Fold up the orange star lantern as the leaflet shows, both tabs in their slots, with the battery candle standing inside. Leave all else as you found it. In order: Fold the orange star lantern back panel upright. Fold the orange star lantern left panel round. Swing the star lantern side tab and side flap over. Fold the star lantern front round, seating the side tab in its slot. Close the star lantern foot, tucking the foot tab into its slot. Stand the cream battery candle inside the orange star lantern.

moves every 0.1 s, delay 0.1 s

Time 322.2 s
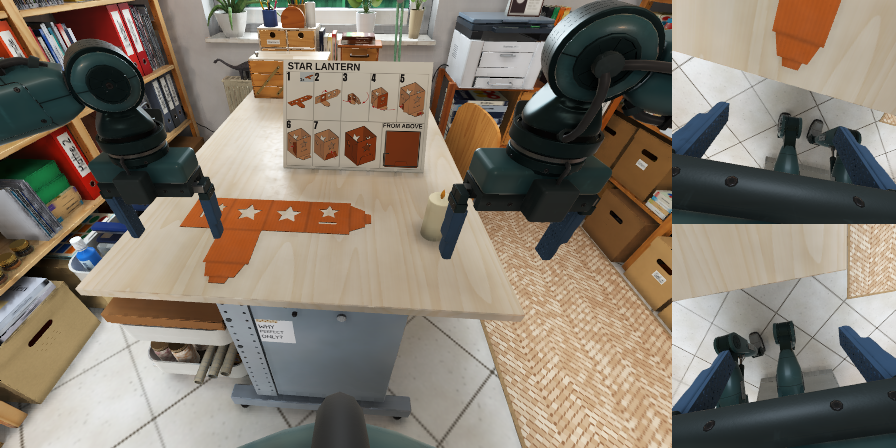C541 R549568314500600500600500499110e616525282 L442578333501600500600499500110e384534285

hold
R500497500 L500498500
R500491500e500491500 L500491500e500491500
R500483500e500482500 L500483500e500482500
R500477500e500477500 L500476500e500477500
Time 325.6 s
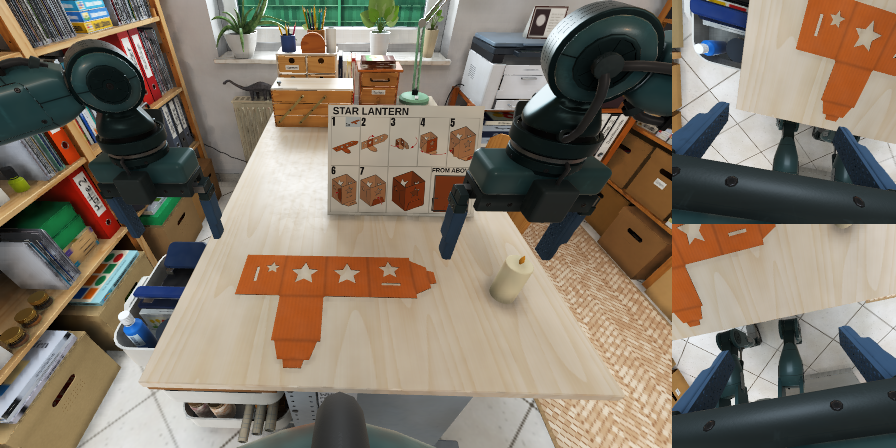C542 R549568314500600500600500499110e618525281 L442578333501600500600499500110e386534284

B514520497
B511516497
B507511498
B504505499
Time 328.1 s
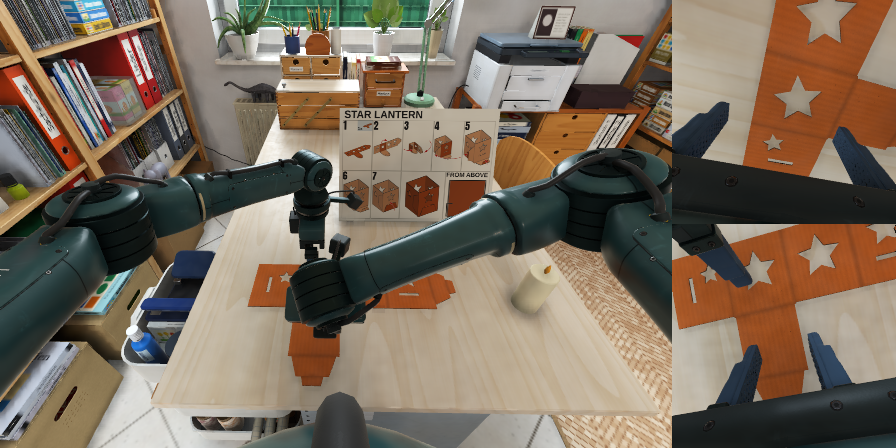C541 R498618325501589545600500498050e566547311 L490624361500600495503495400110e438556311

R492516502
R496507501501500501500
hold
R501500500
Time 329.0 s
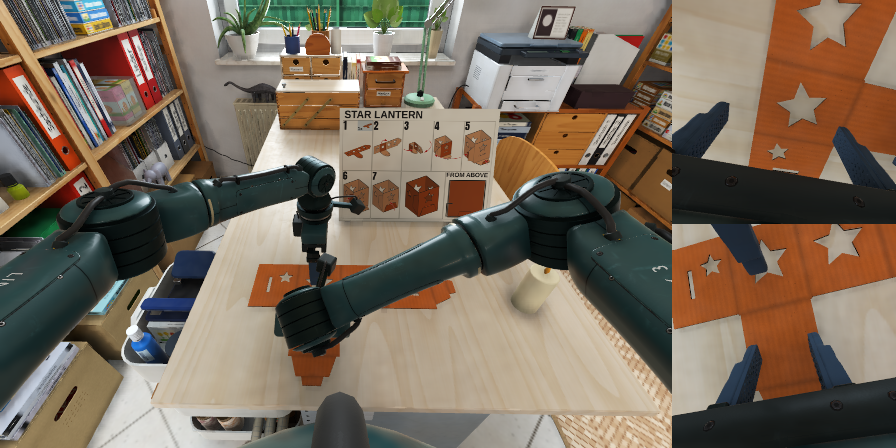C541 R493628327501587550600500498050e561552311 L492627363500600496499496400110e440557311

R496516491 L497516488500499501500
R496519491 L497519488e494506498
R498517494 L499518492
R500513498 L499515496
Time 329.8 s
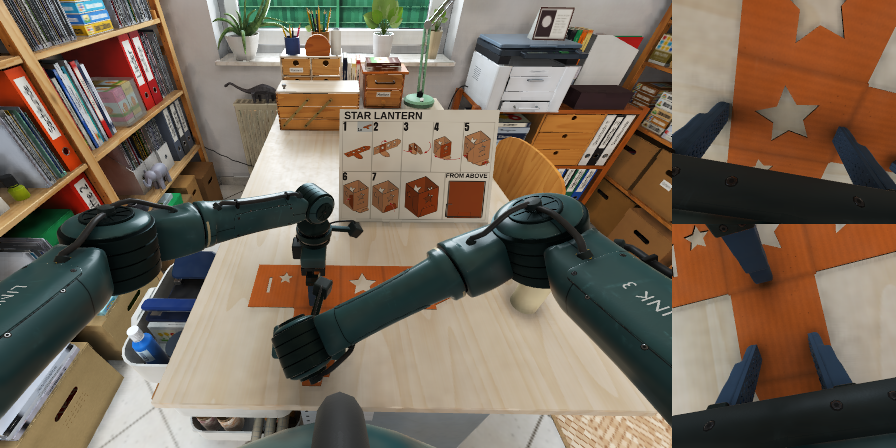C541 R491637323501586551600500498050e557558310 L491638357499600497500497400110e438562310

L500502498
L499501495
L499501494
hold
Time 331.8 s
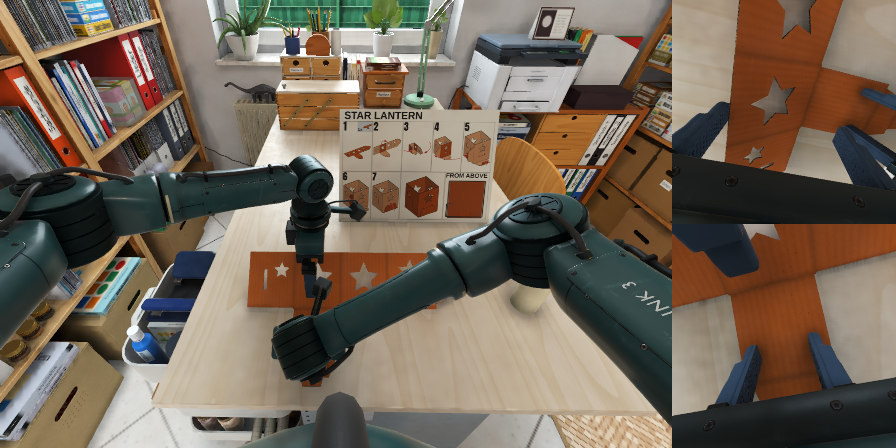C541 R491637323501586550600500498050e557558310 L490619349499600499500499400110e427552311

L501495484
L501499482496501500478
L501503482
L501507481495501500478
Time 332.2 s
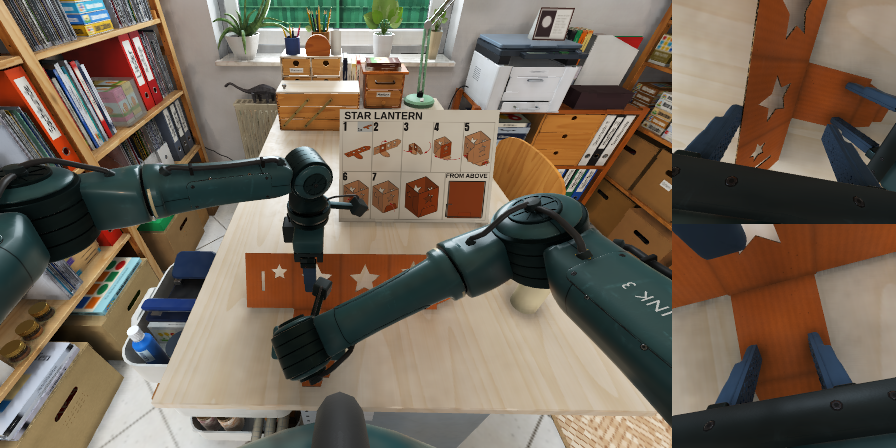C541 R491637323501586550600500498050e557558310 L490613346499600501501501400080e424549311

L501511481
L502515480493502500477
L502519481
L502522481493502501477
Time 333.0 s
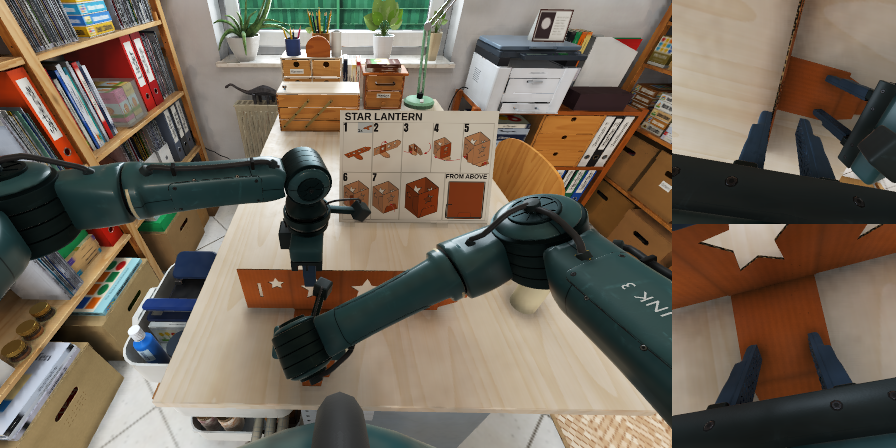C541 R491637324501586551600500498050e557559311 L490609339499600503501503400022e421548311

L495529497494501503500
L486528499495501505500
L472528501496501509500
L458528503497500513500e489502496
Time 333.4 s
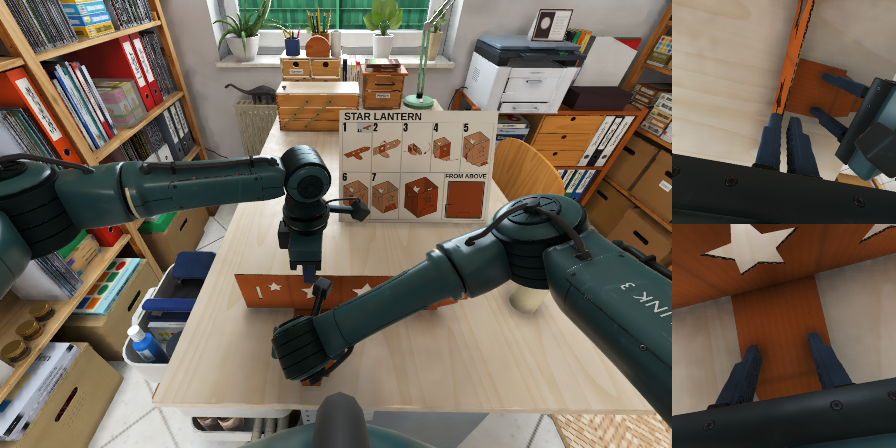C541 R491637324501586551600500498050e556559311 L489609338498600501500501400008e420548311

L461510506500500511500
L465497506501500511500
L472498506501500509500
L481500506501500506500
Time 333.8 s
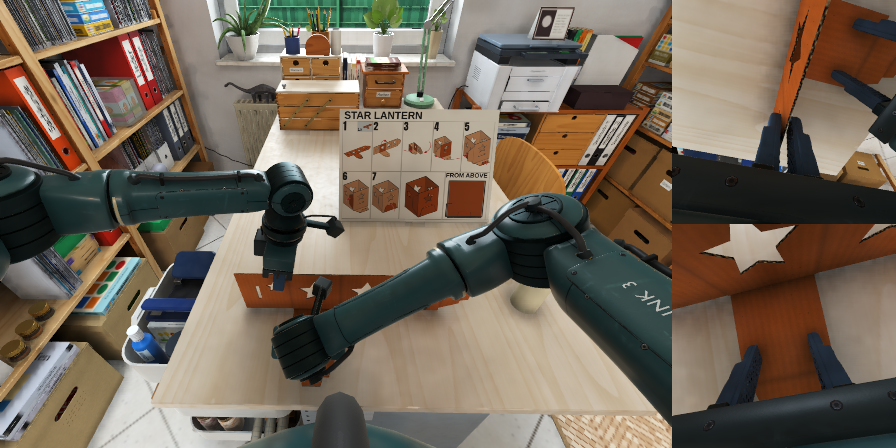C541 R491637323501586550600500498050e557558310 L473615339481598499501499400009e416547308

L491500503
hold
hold
L500501501500500500491
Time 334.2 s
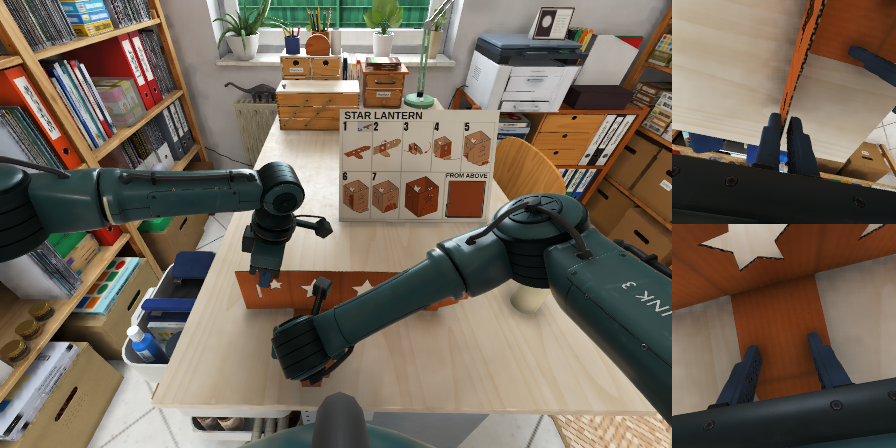C541 R491637323501586550600500498050e557558310 L468615340476597500501500400009e414547307

hold
hold
hold
hold
hold
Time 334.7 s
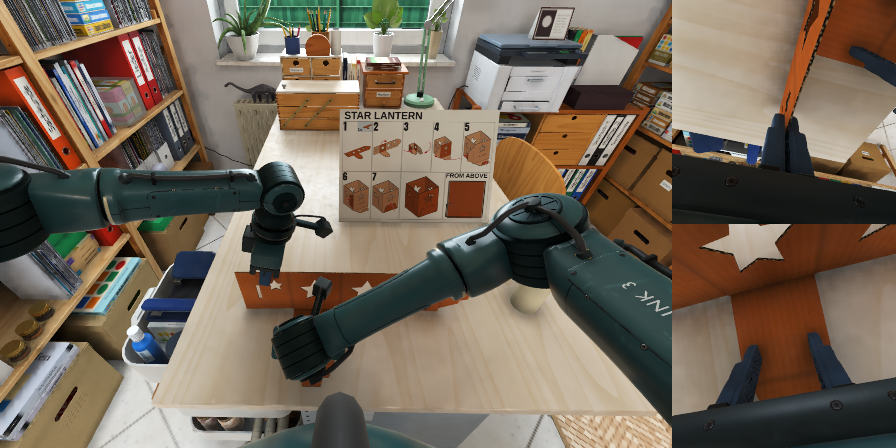C541 R491637323501586550600500498050e557558310 L468615340476597501501501400001e414547308

hold
hold
L501502500
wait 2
R502501501
R505495501498501501500
R518484500496505502500
R532474499493509504500 L500502500
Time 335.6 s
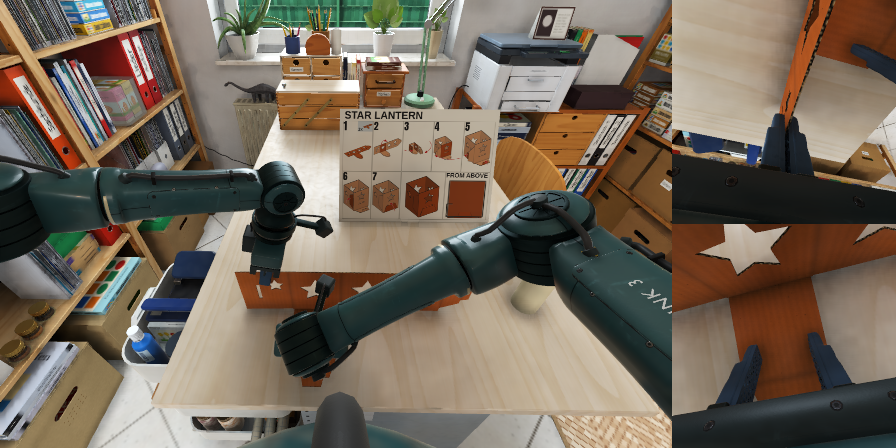C541 R493635323501587549600501497050e558557310 L468615340476597500501500400001e415547307

R547469500490513506500
R557469500487515506500
R563471501486517506500
R565474503486517506500
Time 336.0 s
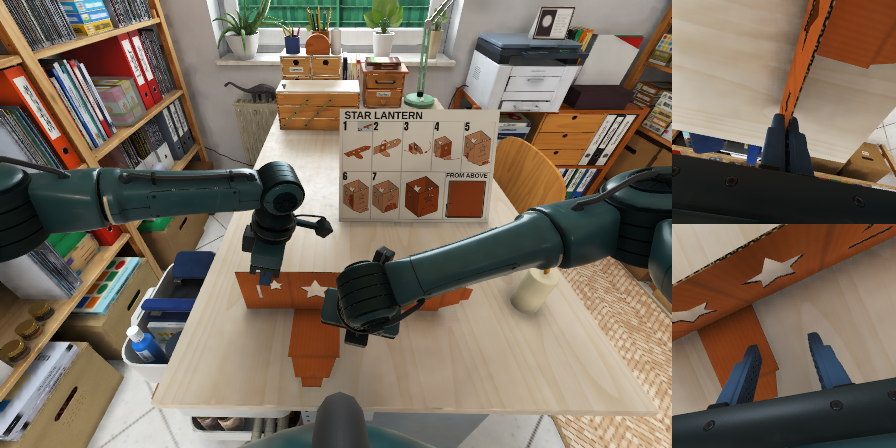C541 R514622322501594534597507477050e580549308 L468615340476597500501500400001e414547307

R566479507486517505500
R568484511486517503500
R568487514487517502500
R567489515487516502500
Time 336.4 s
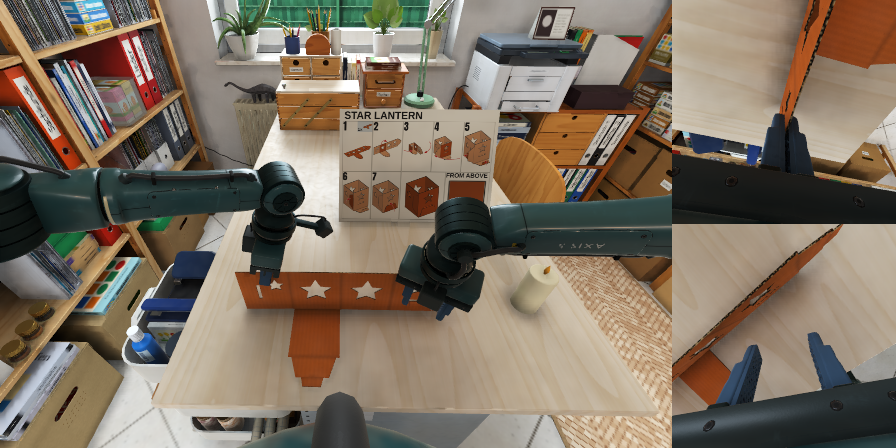C541 R542613326501599514587506451050e608542294 L468615340476597500501500400001e414547307

R562492520490513501500
R554496525493509500500
R540500523496505500500
R525502518498502500500
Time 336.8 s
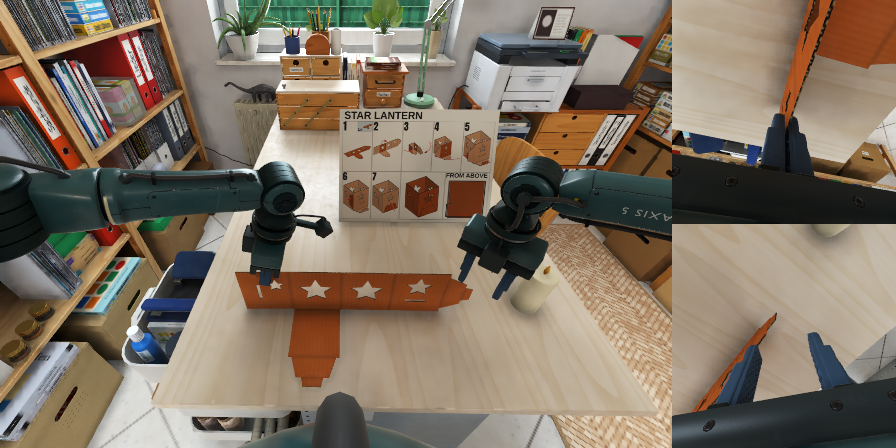C541 R567610335500600501577501437050e619541283 L468615340476597500501500400001e414547307

R512502510
R503501504
hold
hold
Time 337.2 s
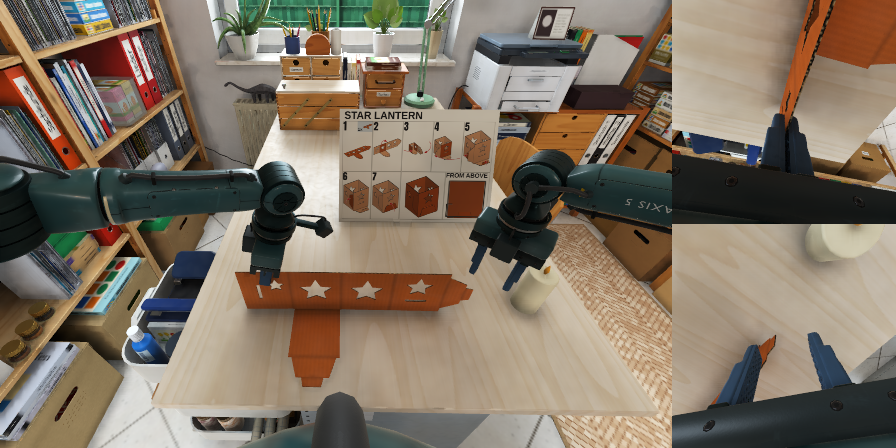C541 R572611339500600500577500436050e619541282 L468615340476597500501500400001e414547307

R499501500500507500478 L500502500
R498503501500515500500
R496505501500524500500e498500504
R496506501500531500500e497499504
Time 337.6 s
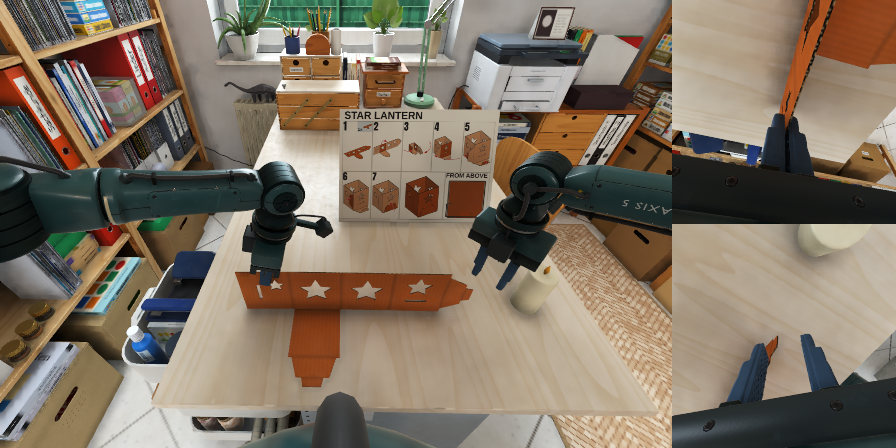C541 R571611339500600500566500425031e619542283 L468615340476597500501500400001e415547307

R495507500501534500500
R495508500501535499488
R496508500500533500500
R497509501500529500500
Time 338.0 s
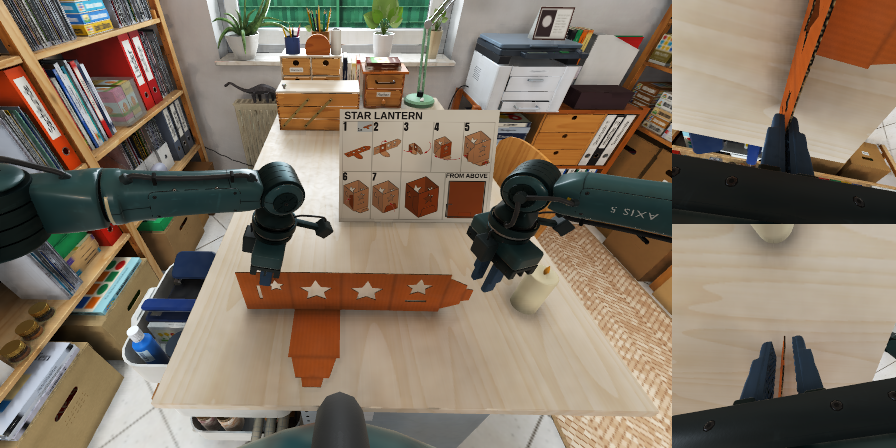C541 R569615339500600500522500402016e618542284 L468615340476597500501500400001e415547307

R498514500500519500500
R498517500500509500500
R499516500500503500500
R500512500500501500484
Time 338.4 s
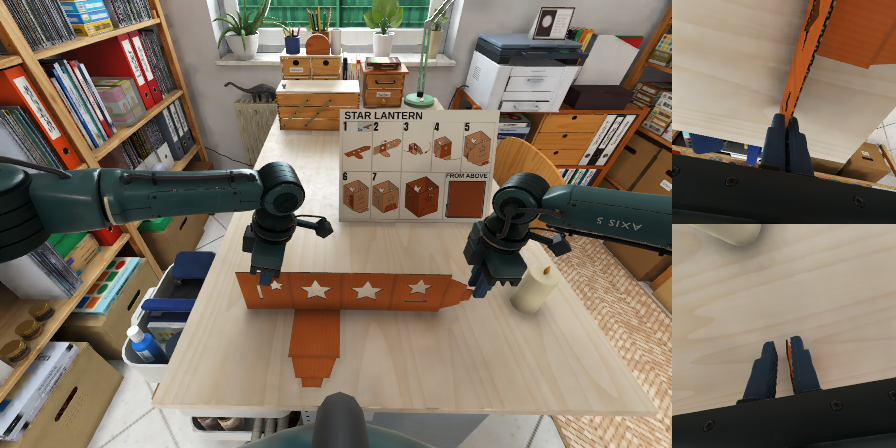C541 R568621339500600500497500400016e616545285 L468615340476597500501500400001e415547307

hold
R500502500
hold
hold
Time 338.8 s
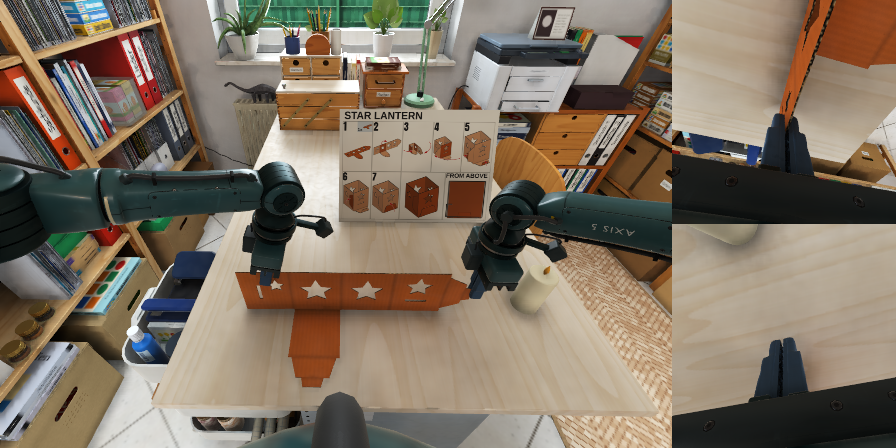C541 R568623339500600500497500400001e616546286 L468615340476597500501500400001e415547307

hold
R502500501
R503500502500502500500
R503500502500507500500 L499502499500499501500
R502500503500513500500 L499502498500498501500
R501500505500523500500 L499502497499497501500
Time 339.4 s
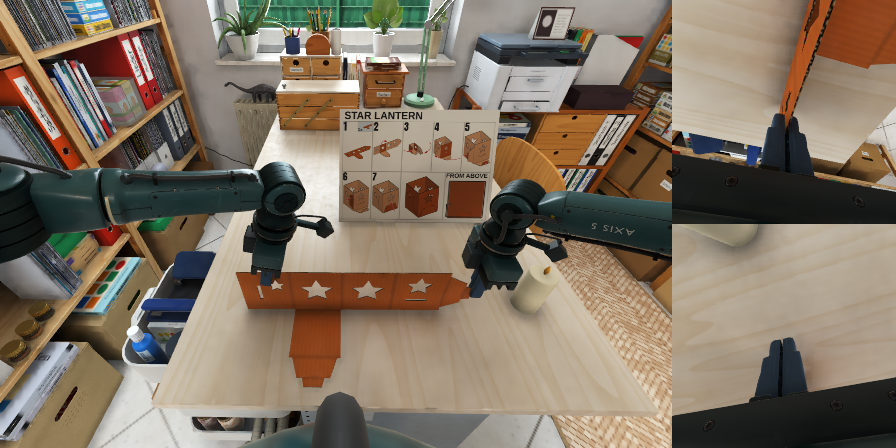C541 R569623339500600500493500400001e616546286 L468615340476597500501500400001e415547307

R500500506500531500500e496498505 L498502496499496501500
R498500506500535500500 L498502496500495501500
R497500507500536500500 L498502496500495501500
R496500508500536500500 L498502496499496501500e500497500
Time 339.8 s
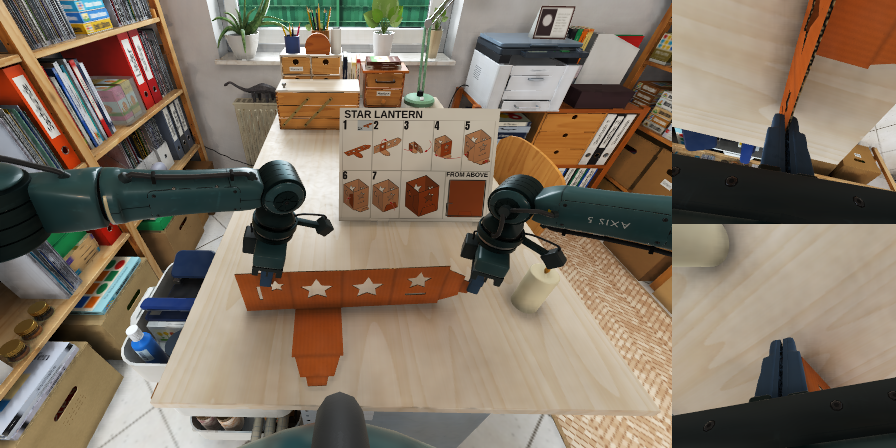C541 R568622342500600500454500411001e615545287 L468614339476597499507500400001e414547307

R495501508500535500500 L499502495499496501500
R495501508500535500500 L499502495500495501500
R494501509500535500500 L499502496500495501500
R493500510500535499500 L499502496499496500500
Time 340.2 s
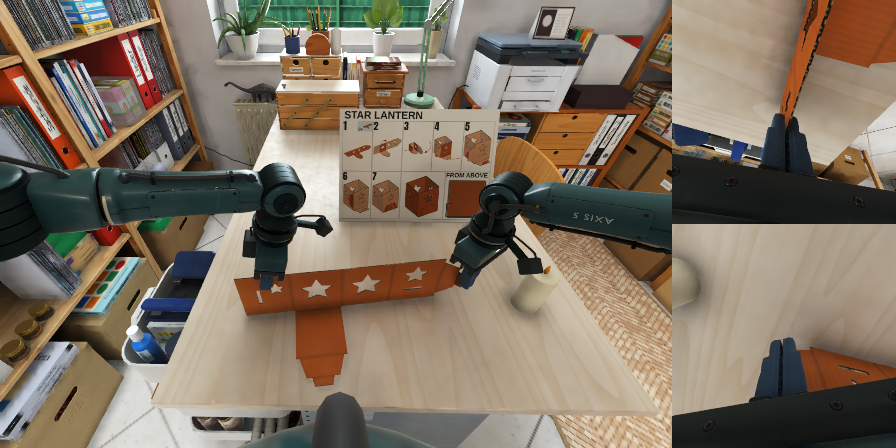C541 R566623345500600500419500441001e612546290 L469615337476597497512500401001e414546307

R493500511500535499500 L499502496499496500500
R492500511500536500500 L499502495499495501500
R492501511500536500500 L499502495500495501500
R492501511500535500500 L499502495500496501500
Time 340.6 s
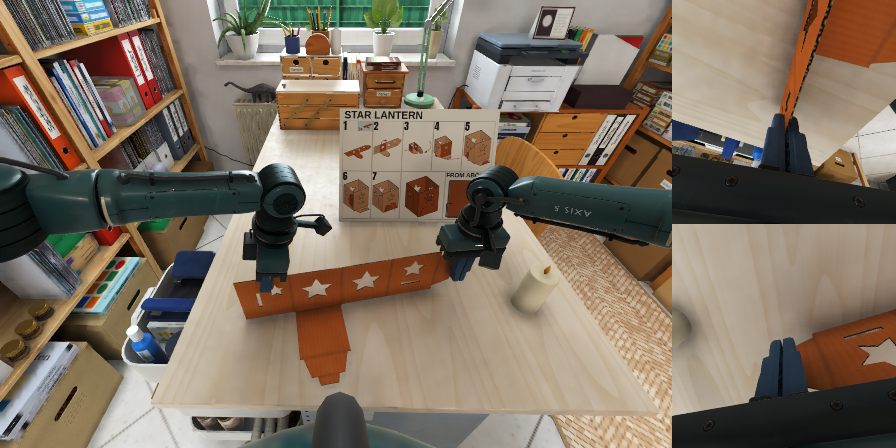C541 R563622349500600500401500490001e608548293 L469615336477597496519500402001e414547307

R492500509500535500500e489498509 L499502496499496500500
R493500506500536500500 L500502495499496500500
R493501504500536500500 L500502495499495501500
R492501503500535500500 L500502495499495501500
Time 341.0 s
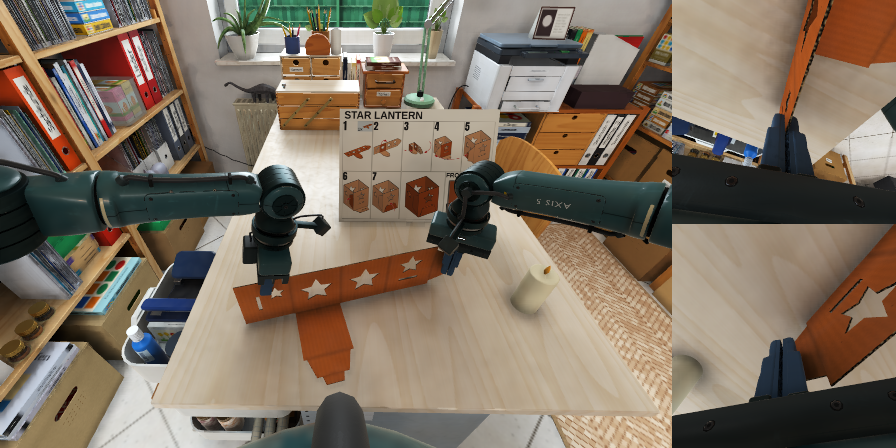C541 R559622353500600500412500547001e604548297 L469615334477597494526500404001e414547307

R491500503500535500500 L499502496499496500500
R490500504500535500500 L499502496500496500500
R489501505500536500500 L500502496500496501500
R489501506499536500500 L500502496499496501500
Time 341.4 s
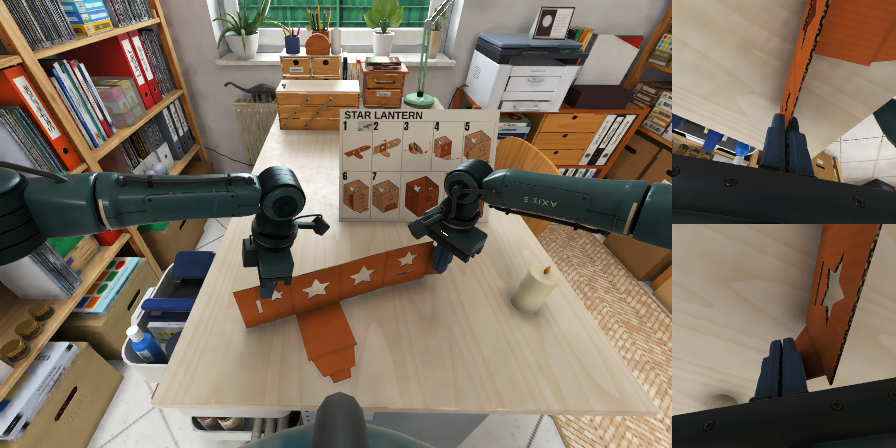C541 R554622355500600501447499585001e601548299 L469615333478597493533501406001e414548307

R489501507499536500500 L500502495499495500500
R488500508500536500500 L500502495499495500500
R488500509500535500500 L501502495499496500500
R488500511500535500500 L501502495500496501500
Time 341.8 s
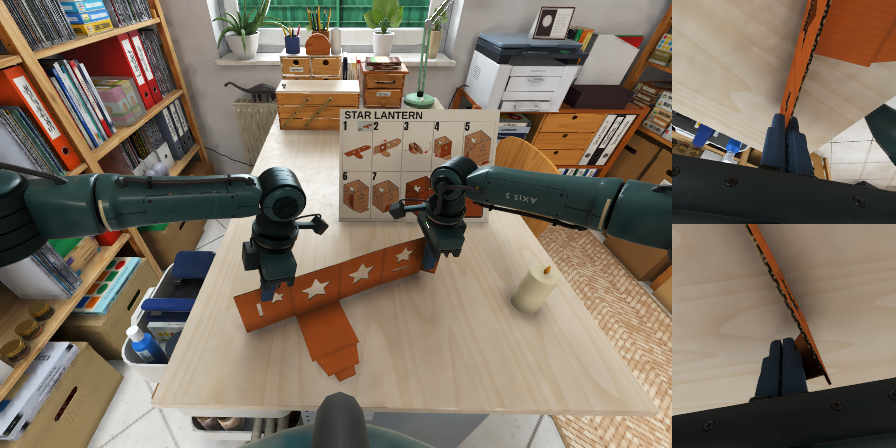C541 R549623358500600500498500600001e596550301 L470615331478597491539500408001e414548307

R488500512499535500500e482499509 L501502496500496501500
R490500510499529500500 L500502496499496500500
R493500508500522499511 L500502497499497500500
R497501505500512499500
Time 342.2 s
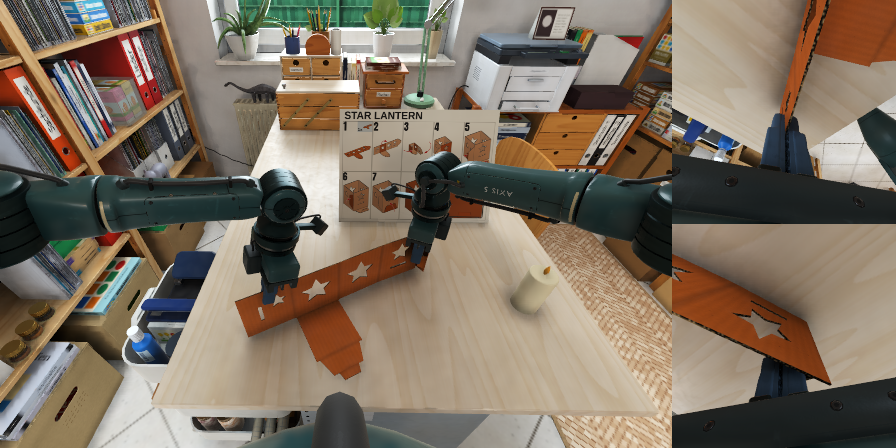C541 R544623362500600500544500590001e589550305 L471615330479597489545500411001e414549307

R500500502500504500500
R499500500 L499502499
hold
hold
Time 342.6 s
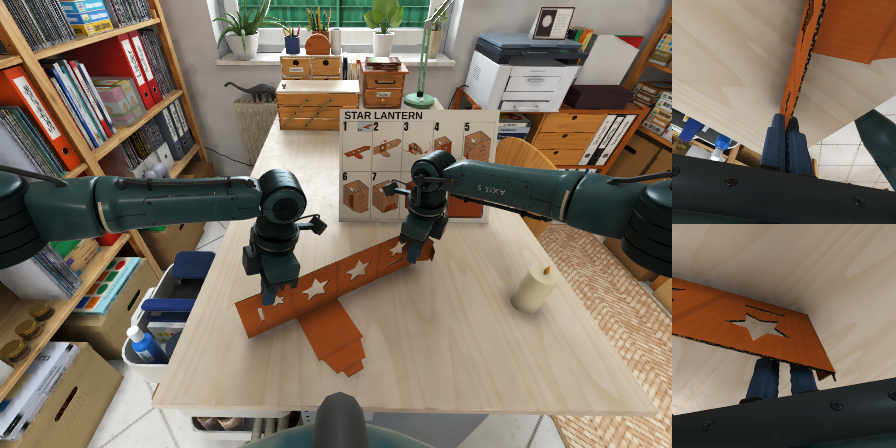C541 R543623363500600500554500584012e588550305 L471615329479597489546500411001e413549307

hold
R500493500500499500500
R500485500500497500500
R500474501500493500500
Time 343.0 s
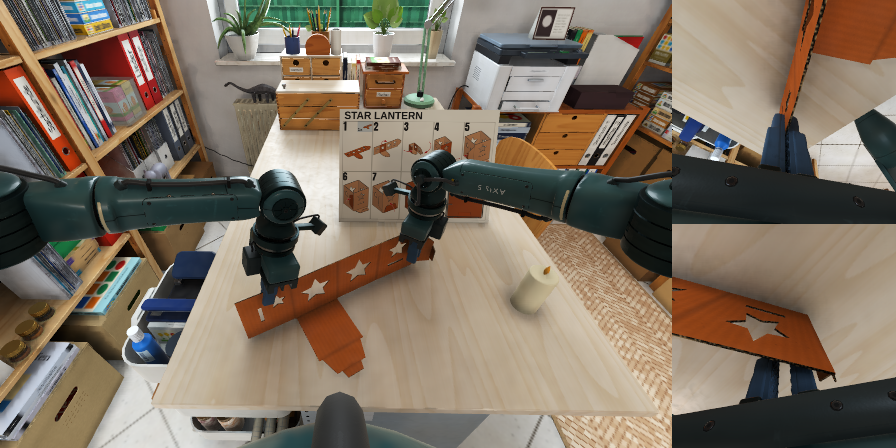C541 R543623363500600500554500584012e588550305 L471615329479597489546500411001e413549307

R500468500499489500538
R500467499499482499500
R500473498499473498500
R499482497499463497500
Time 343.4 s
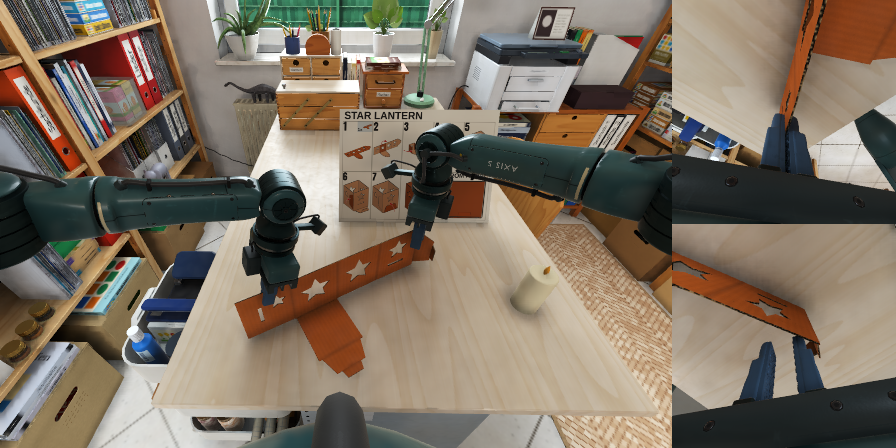C541 R543609363501600500538500592024e589544305 L471615329479597489546500411001e413549307

R498489496499455496500
R498493496499451496500
R499494496499450496500
R499494496499450495500
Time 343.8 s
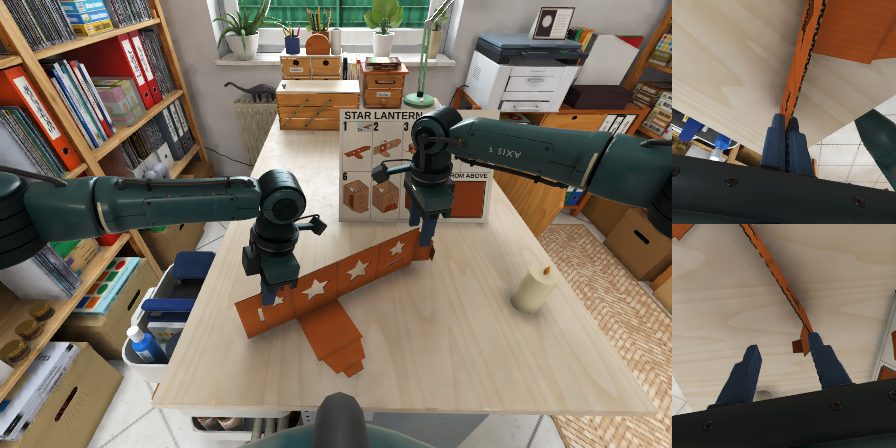C541 R543603361506600501476501597050e589540305 L471615329479597489546500411001e413549307

R499495496498450495500
R499496496497450495500
R499496496495450494500
R499496496494450493500
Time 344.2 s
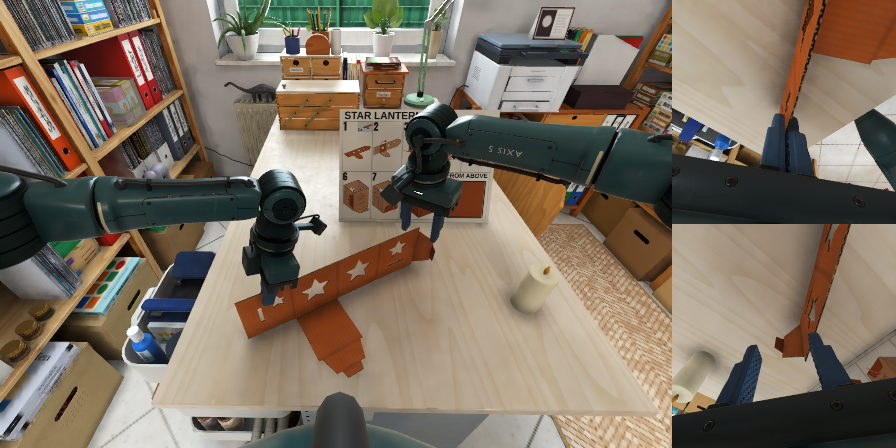C541 R542601360511599505417507555050e590539305 L471615329479597489546500411001e413549307

R498497496494450493500e498492500
R499497496494450493500
R499497496494450493500
R499498496493450492500
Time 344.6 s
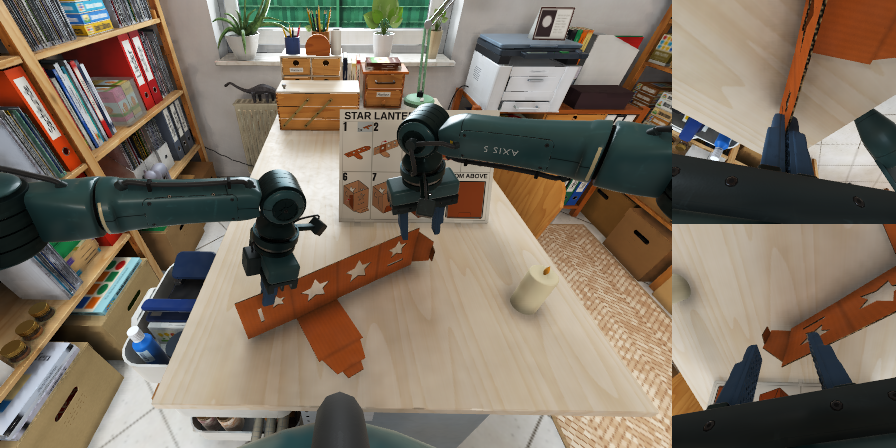C541 R542600358518598507403519483050e588536305 L471616329479597489546500411001e413549307

R499498496491451492500
R498499496490451492500
R499500496489451491500
R499500496489452490500
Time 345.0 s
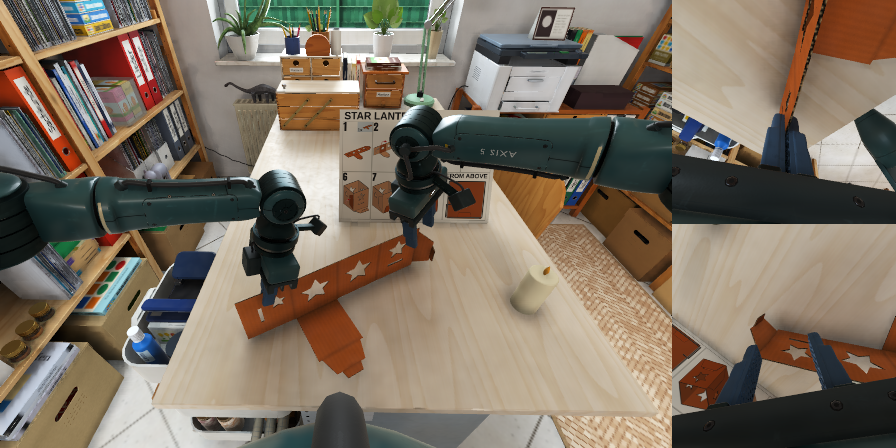C541 R541599356523597510443522420050e588535306 L471616329479597489546500411001e413549307

R498500496489452490500
R498500496489454491500
R499500496490458492500
R499500497492468494500
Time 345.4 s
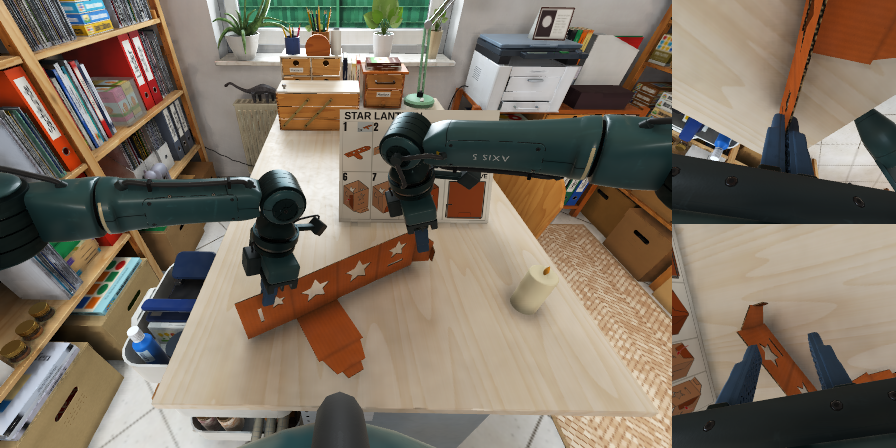C541 R541599354528595513504512401050e586533306 L471616329479597489546500411001e413549307

R500500499495479496500
R500500500498490498500
R500500500499497499500
hold
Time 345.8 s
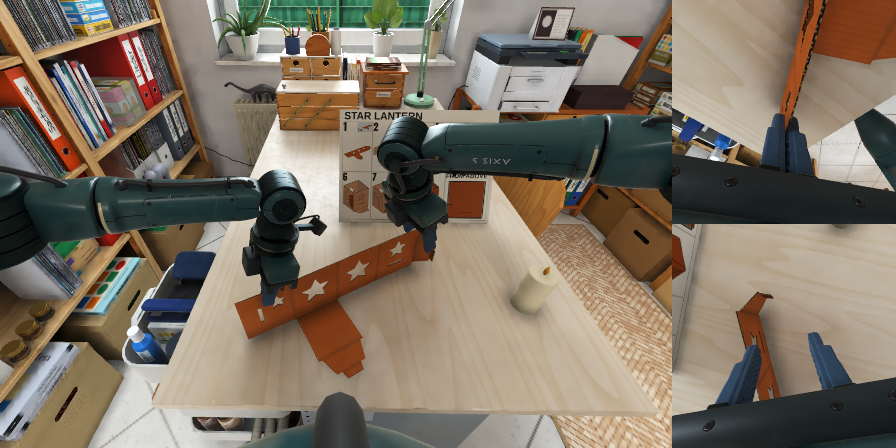C541 R541599353530594516546500411050e586532306 L471616329479597489546500411001e413549307

hold
R498503506501500500472
R495507513501500499500
R492511521
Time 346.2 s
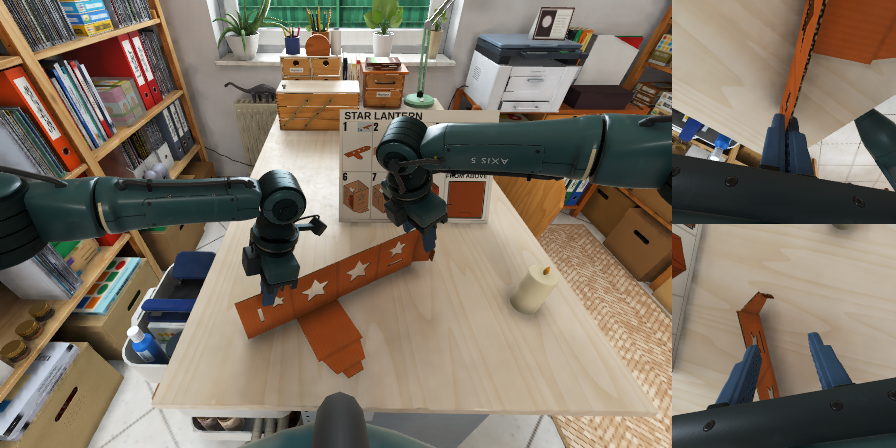C541 R540599354530594516546500411050e585533306 L471616329479597489546500411001e413549307

R490514526501499498473
R491516523502499496500
R493518516503499494500
R495520508505500493500
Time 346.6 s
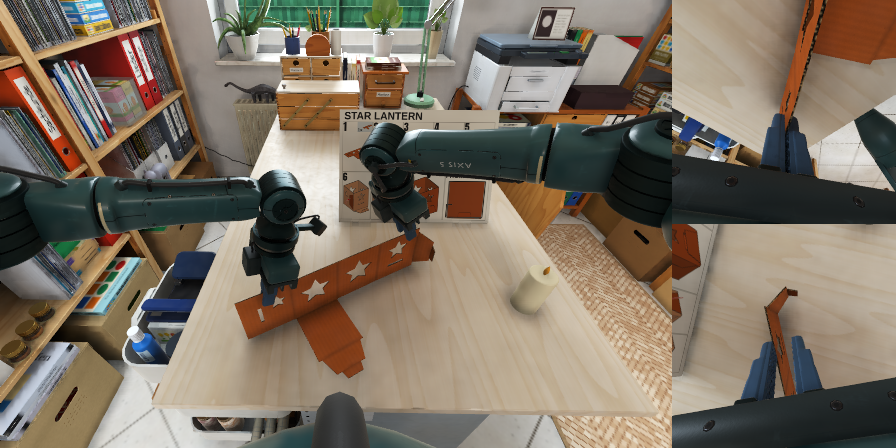C541 R537605364534593517547499411014e576537310 L471616329479597489546500411001e413549307

R496521502505500492500
R497517499504500493500
R499512499503500495500
R500506500
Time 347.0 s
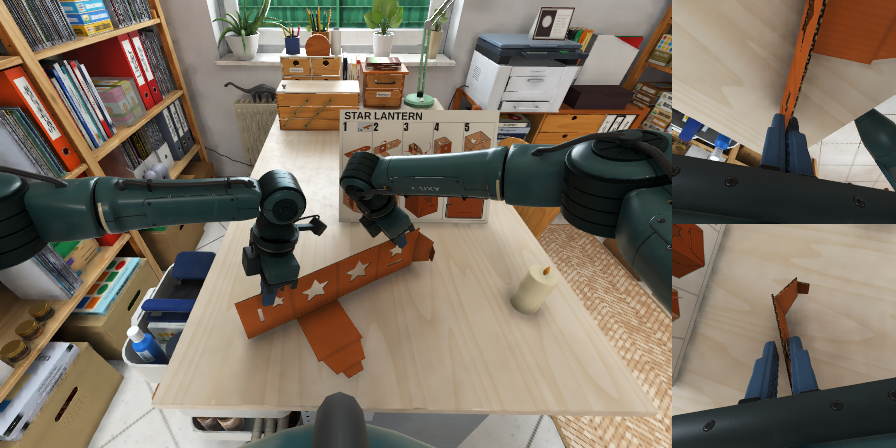C541 R535613366544587523547500412013e568541311 L471616329479597489546500411001e413549307

hold
hold
R499500500500499500486
hold
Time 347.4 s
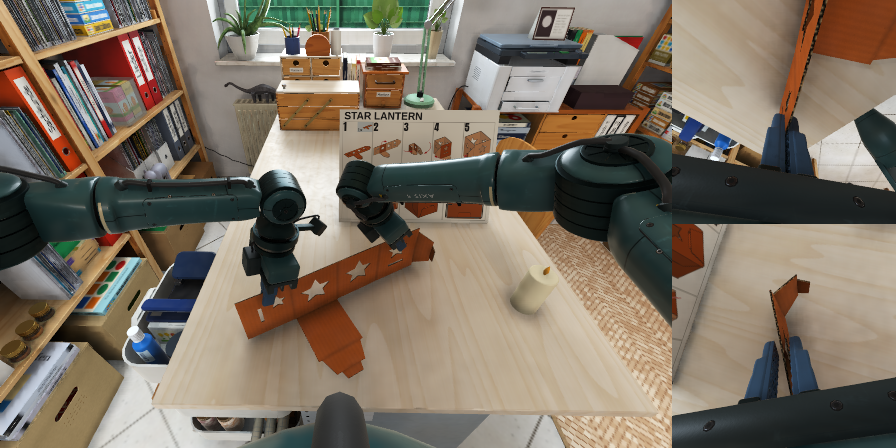C541 R535615366545586524547500412013e567542311 L471616329479597489546500411001e413549307

R500500500
hold
hold
hold
R502500497500507500500 L501502498500495501500
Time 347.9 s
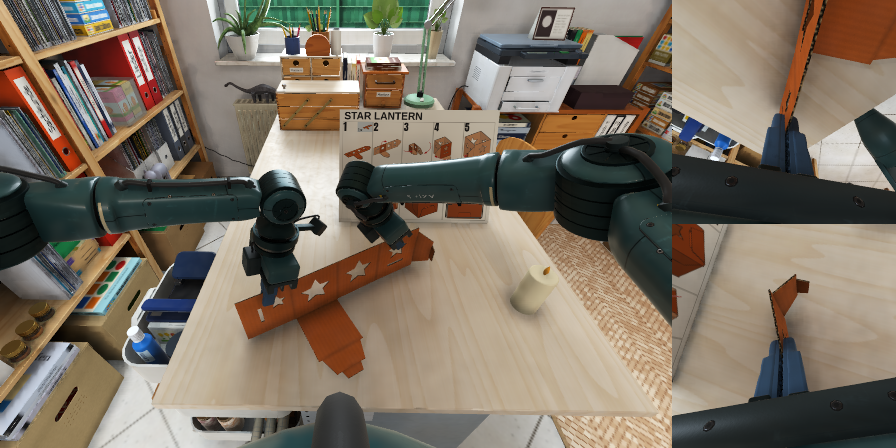C541 R535615365545586524547500412002e567542311 L471616329479597489546500411001e413549307

R504500493500513500500 L502502496500489501500
R505499489500519500500 L504501494500483501500
R505499486500523500500 L505501493500478501500
R504499485500525500500 L505501493499476500500
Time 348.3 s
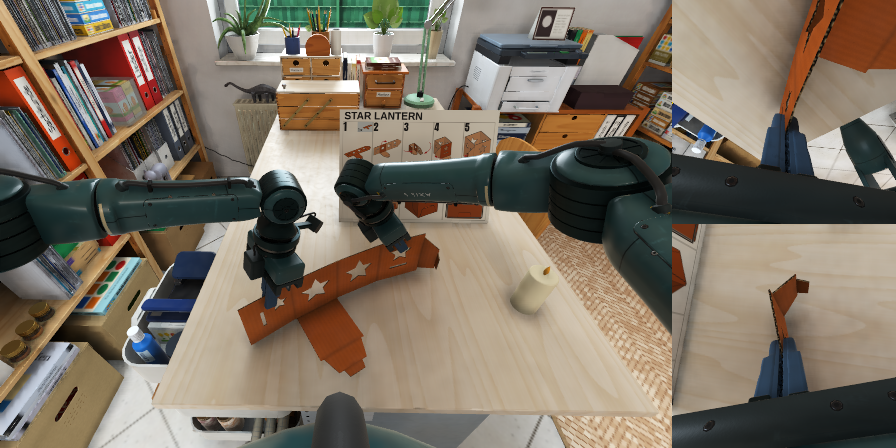C541 R536614362549586514527500404002e566543311 L472616327481597486562500421001e413550306

R503499484499526500500 L506500494499476500500
R502499484499526500500 L507500494500476501500e500501500
R502500484500526500500e497502500 L508500494500477501500
R500499484500526500500 L508500495500477501500
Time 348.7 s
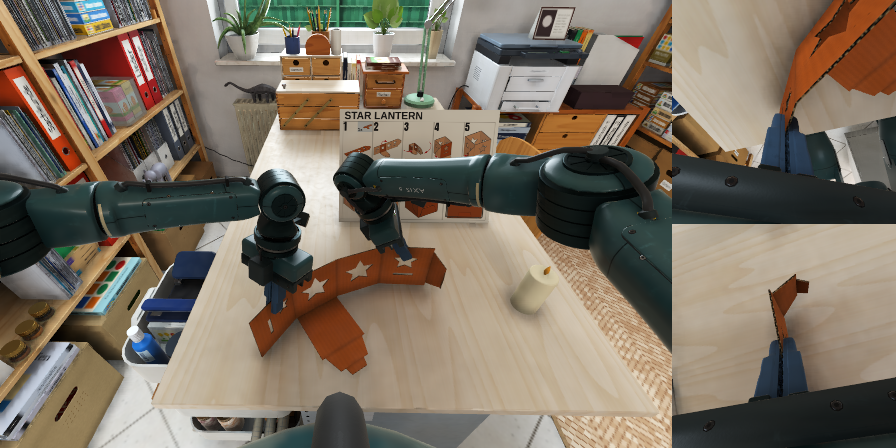C541 R538614355551586495489500401002e564545311 L475615325488597480585500448001e413551306

R499499485500525500500 L508500497500476500500
R498501485499525500500 L508501497500476500500
R497501485499525500500 L509500498500476501500
R496501486499525500500 L509500499500476501500
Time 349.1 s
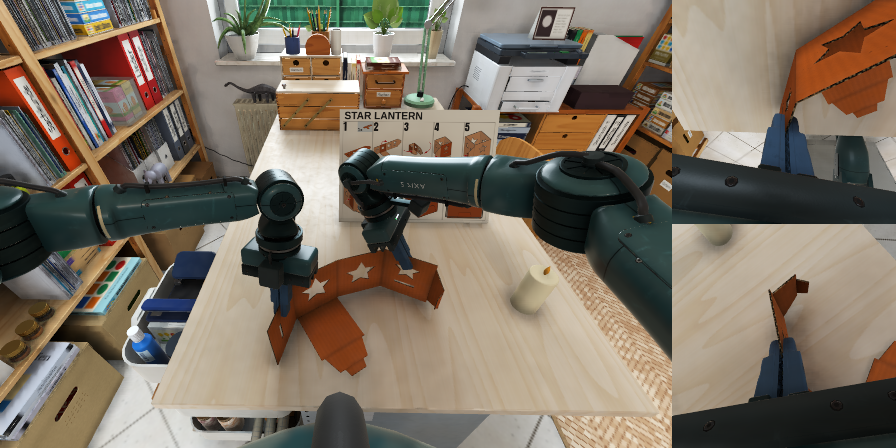C541 R537614349547586478457500410002e564546311 L478615323495597477597499476001e412552306

R495500486499525500500 L509501500500476500500
R495500487499525500500 L509501501500476500500e497499499
R494500488500525500500 L509500501501476501500
R493500488500524500500 L509500502501476501500
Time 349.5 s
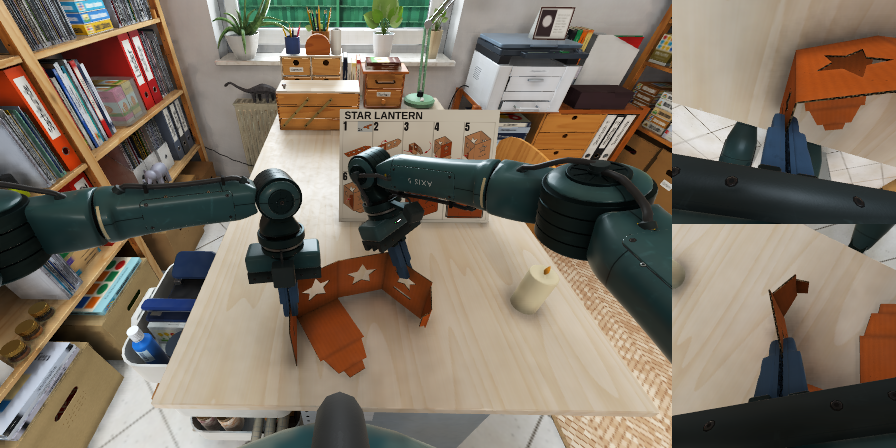C541 R535614343533586461424500435002e566549311 L483615323505597476599500516001e412553305

R492500489499524500500 L508500503501476500500
R492501490499524500500 L508501504501476500500
R492501491499523500500 L508501505501475501500
R491501491499523500500 L508500506501475501500
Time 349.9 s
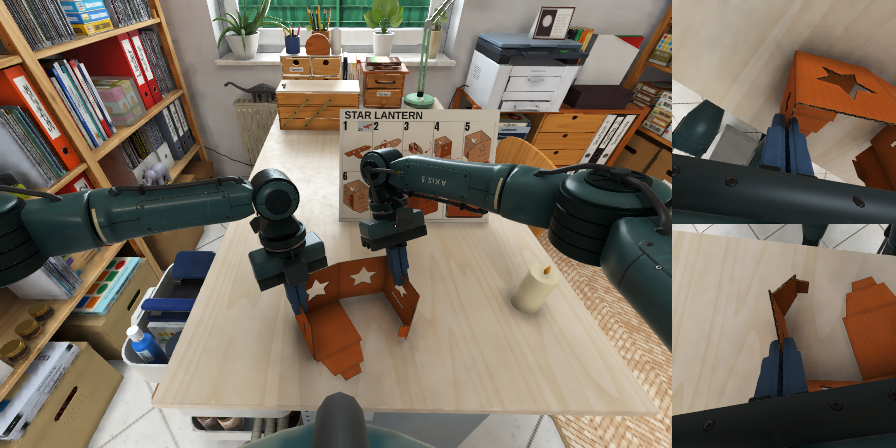C541 R531614338517586453406500466002e570550310 L487615324513597479586500550001e411554305

R491500492499523500500 L508500507501475500500
R491500493499523500500 L507501507501475500500
R490500495499523500500 L506500508501475501500e499497500
R490500496499523500500 L505500508501476501500e501497501
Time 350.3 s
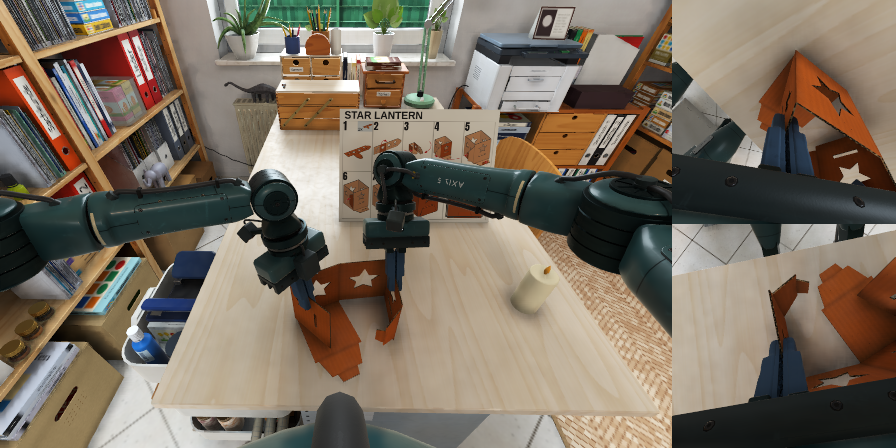C541 R528614336502586449400500495002e576552309 L489615327519597484566500576001e410555304

R490499496499524500500 L505500508501476501500e499497500
R489500497498525500500 L504501508501476500500
R488500498498527500500 L503501509501477500500
R488500500499529500500 L502501509501479501500
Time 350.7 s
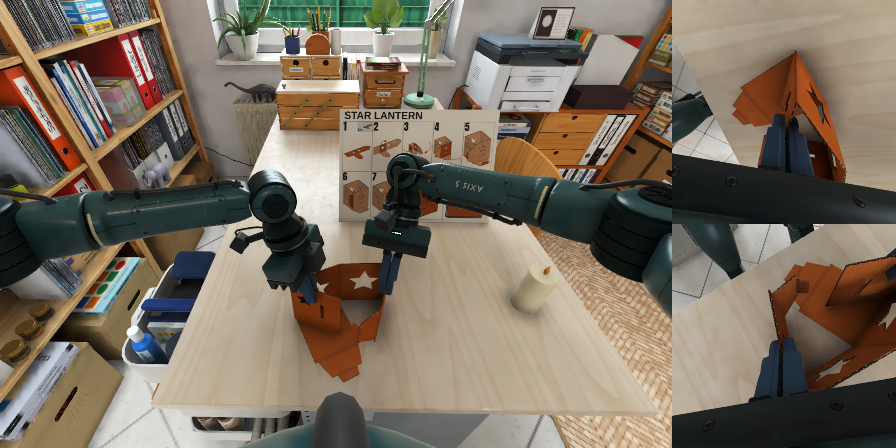C541 R523615334482586452407500535002e582554307 L492615331524597492530500595001e410554304

R489499502499530500500 L502500508501480501500
R491499503499527500500e517497493 L501500506501484500500
R493500503499521500500 L500501505500489500500
R496500502499512500500 L499501504500494501500
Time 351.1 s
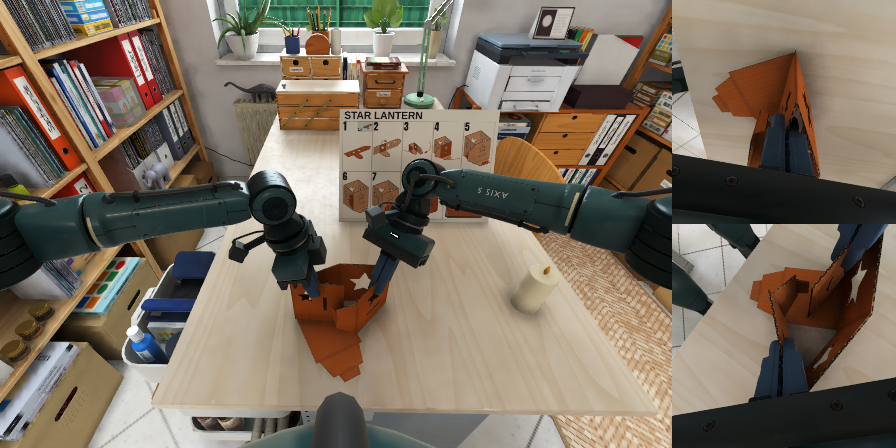C541 R518614335464586463428500570002e590554304 L492615334525597499505500600001e410555304

hold
R501500500500501500500
L499501500
hold
